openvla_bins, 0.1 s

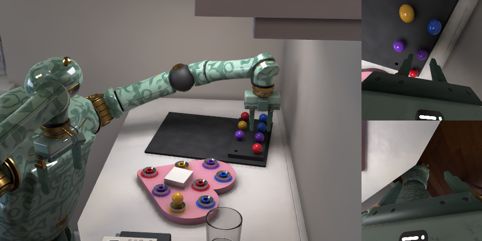R -293 137 1192, 1 90 44, -46 40 -80, 110. L 263 21 1594, 1 89 45, 100 3 -7, 44. Base. Camera 808, -1 -90 -44

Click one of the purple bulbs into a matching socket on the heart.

128 128 128 128 128 128 255 128 132 130 128 128 128 102 128 128 128
